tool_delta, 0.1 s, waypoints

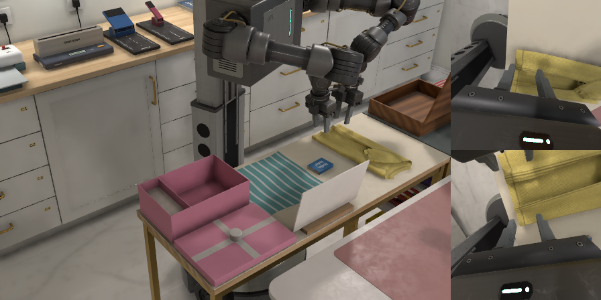R 342 996 1729, 13 99 9, 59 0 -81, 42. L 428 996 1790, -12 99 -9, 60 0 -80, 42. Base. Camera 1053, 0 54 84, 100 1 0

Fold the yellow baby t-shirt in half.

R499501505500499498500 L501501505500500501500 B500500500
